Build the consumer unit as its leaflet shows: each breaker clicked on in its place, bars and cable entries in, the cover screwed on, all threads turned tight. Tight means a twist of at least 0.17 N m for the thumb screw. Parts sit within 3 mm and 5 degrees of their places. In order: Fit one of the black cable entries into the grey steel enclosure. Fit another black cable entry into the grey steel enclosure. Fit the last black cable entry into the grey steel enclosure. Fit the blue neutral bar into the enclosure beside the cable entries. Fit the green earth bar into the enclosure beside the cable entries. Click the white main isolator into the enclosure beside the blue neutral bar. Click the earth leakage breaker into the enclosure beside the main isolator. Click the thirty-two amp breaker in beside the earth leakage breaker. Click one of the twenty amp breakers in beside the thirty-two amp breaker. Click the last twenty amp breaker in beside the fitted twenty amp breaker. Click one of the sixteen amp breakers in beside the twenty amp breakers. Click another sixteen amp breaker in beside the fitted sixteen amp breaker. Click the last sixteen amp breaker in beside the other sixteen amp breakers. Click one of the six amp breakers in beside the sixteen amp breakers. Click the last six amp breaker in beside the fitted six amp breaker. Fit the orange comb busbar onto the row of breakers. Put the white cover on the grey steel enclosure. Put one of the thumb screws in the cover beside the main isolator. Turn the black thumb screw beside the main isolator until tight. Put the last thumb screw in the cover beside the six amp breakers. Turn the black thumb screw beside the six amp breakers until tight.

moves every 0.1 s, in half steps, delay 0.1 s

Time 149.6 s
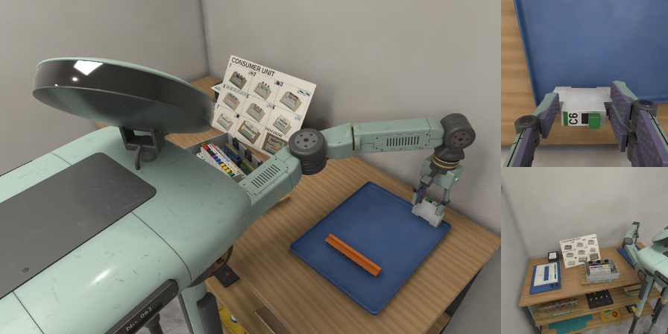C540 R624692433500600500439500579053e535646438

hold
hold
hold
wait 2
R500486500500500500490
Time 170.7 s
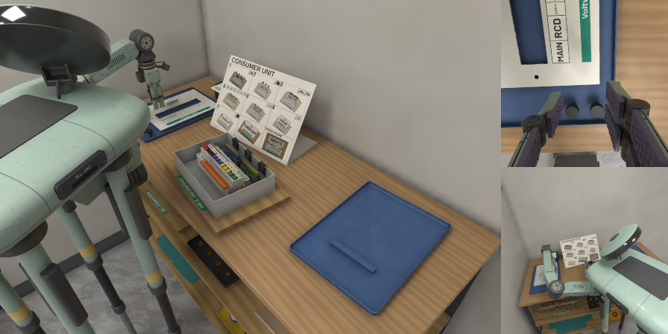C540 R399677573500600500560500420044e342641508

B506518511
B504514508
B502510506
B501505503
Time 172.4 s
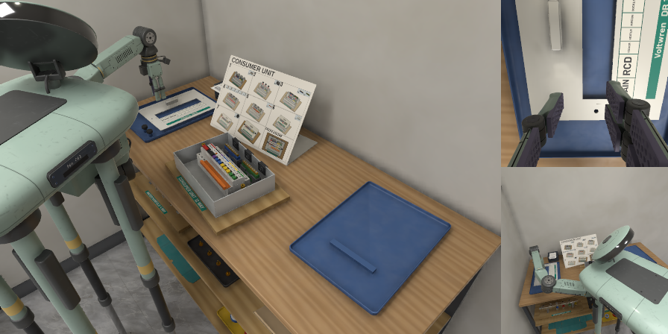C540 R397685604500600499564499423044e351645530

R530530574
R518526540
R506514519
hold
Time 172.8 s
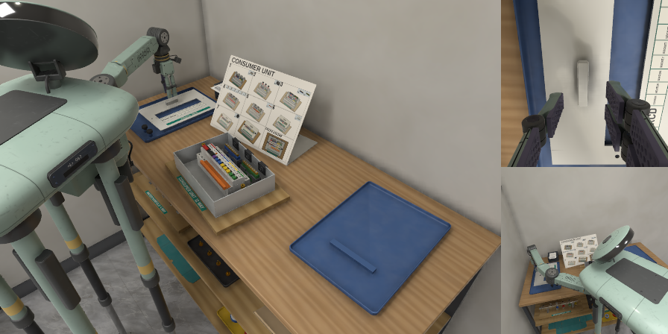C540 R404691620500600499564499423044e369648539

hold
hold
R500512500500500500480
R500524500
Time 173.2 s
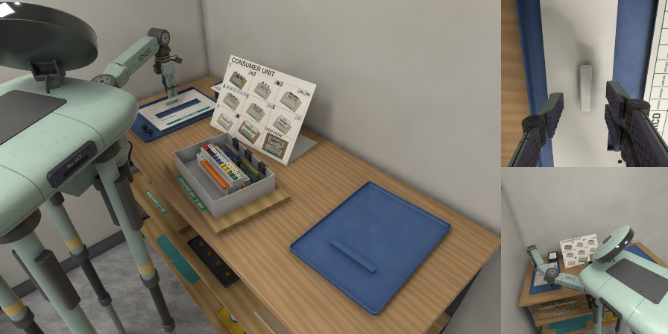C540 R404691621500600500564500423044e370648539

R500536500
R502540500
R502534500
R500526498
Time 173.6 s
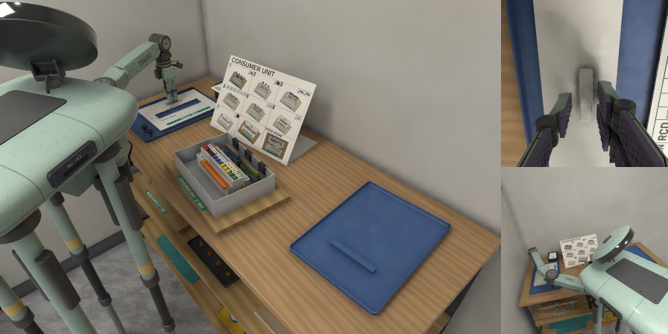C540 R404698621500600500564500423024e368652540

R500514500
hold
hold
R500498500500500500487
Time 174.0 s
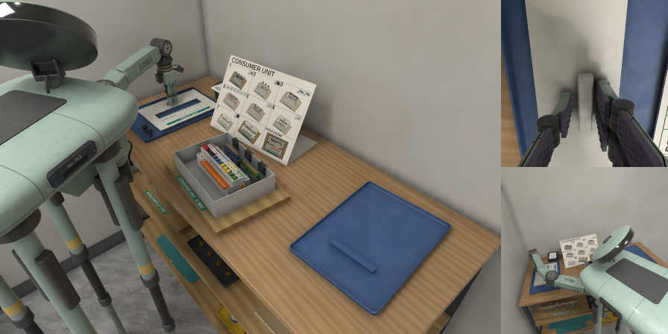C540 R404702621500600500564500423024e367653540

hold
R500500500
hold
hold
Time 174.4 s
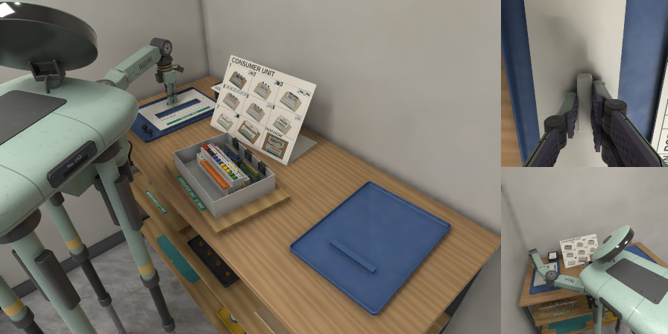C540 R404702621500600500564500423014e367653540

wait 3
R496486498500500500493
R493466493500500500493
R484434482500500500493
R475416469500502500500
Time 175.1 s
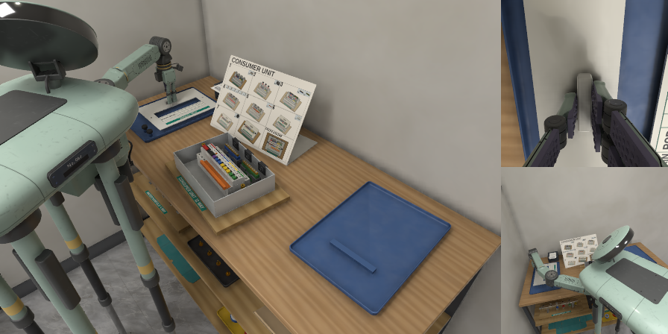C540 R403699621500600500564500423014e366652539

R474424461500516500500
R480448458498532500500
R491470453498546500500
R502478442498554500500
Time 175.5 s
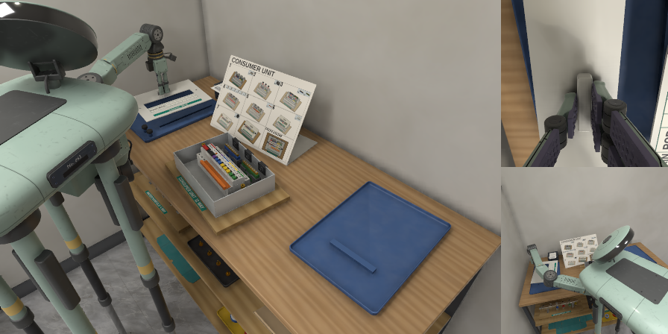C540 R399684613499600501554501416013e359644534

R520478422498556498500
R538478403498554498500
R551480395498546500500
R557480395496540500500
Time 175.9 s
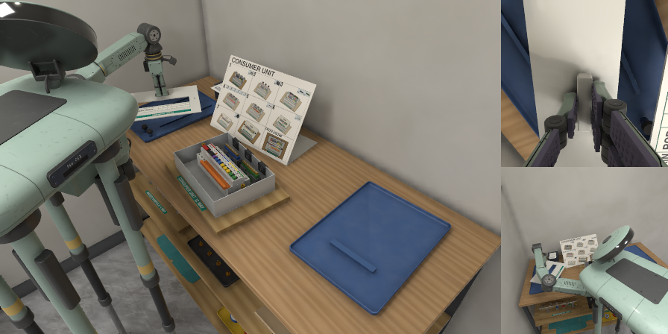C540 R403679596500600502515502401013e348642528

R561482398496542500500e488474481
R565482394496550500500e494470483
R563482394496552500500
R563482398496550500500
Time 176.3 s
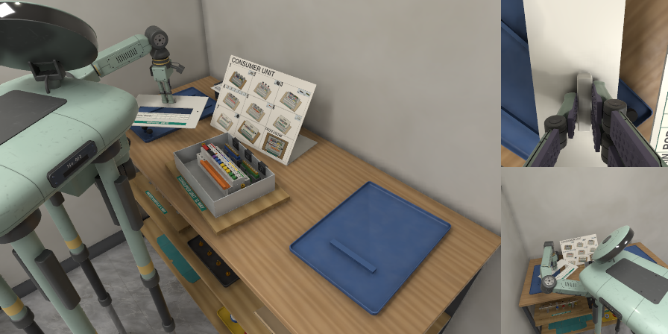C540 R415676574500600501481501402013e344638523

R563484396498550500500
R565484396498552500500
R567484396498552500500
R571488401496550500500
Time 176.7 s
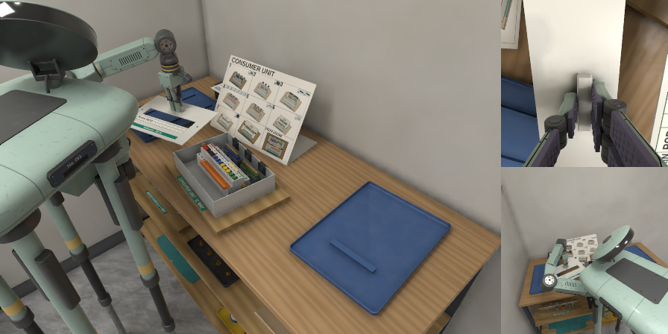C540 R429672551500600501445501416013e346636524

R575492401496546500500
R576494405498538500500
R580496408498524500500
R586500409498510500500e590482528
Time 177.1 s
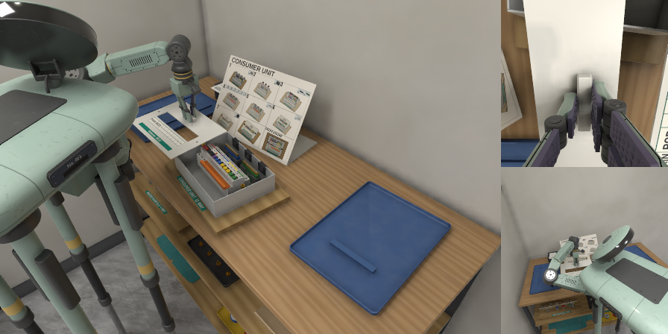C540 R444670530500600501421500439013e357634529

R590504413498504500500
R591508415
R591508417498504500500e613486514
R591508419e626516521
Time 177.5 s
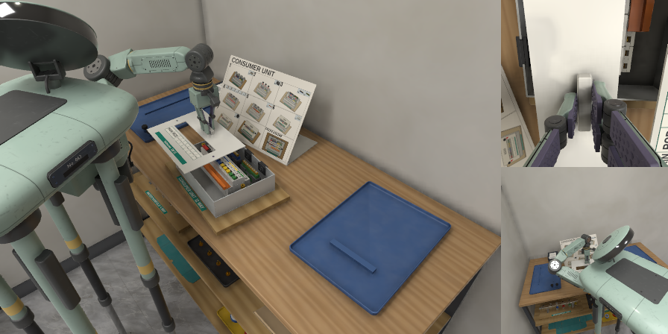C540 R463672511500600501417500444013e377628534

R591512421498502498500e626516511
R580514430500502498500e605500495
R555516452e577512498
R529520475498502500500e547534509
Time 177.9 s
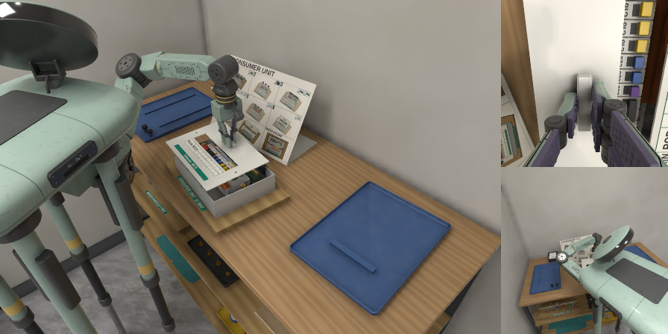C540 R482674494500600501416500445013e403629535

R511516493e521530510
hold
hold
hold
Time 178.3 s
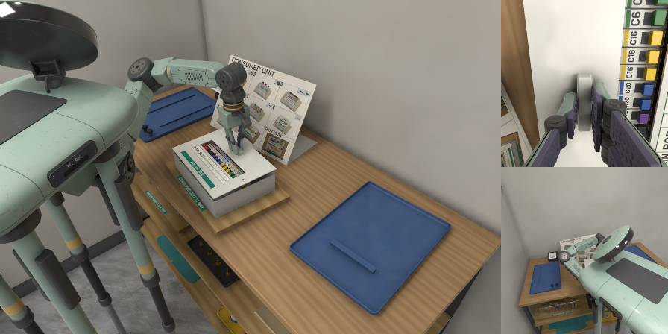C540 R485678491500600500416500446013e409634537

R500504500500498502500
R498510500500498504500
R498512500
R500512500
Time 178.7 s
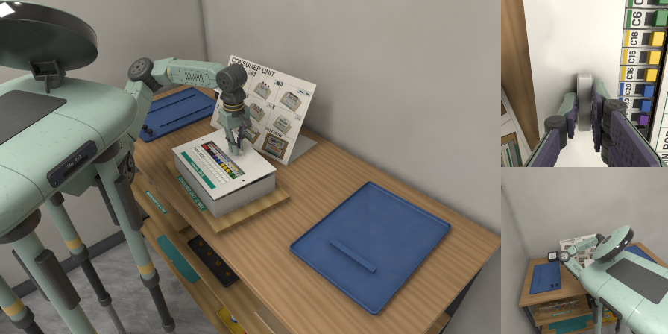C540 R485679491499600500416499445013e409634537

R498512502
R498510504
R498510504
R500508500
